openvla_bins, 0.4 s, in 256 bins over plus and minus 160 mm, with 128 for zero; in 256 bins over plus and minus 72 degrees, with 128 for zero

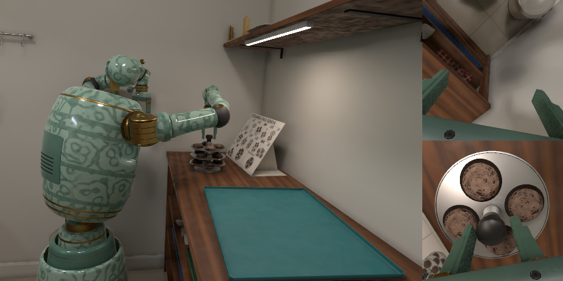R -11 -19 1549, -6 98 19, -99 -3 -12, 46. L -375 -141 1666, -6 98 19, -72 -18 67, 110. Base. Camera 450, 6 -98 -19

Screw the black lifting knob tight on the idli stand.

128 128 128 133 49 113 106 128 128 128 128 128 128 255 128 128 128
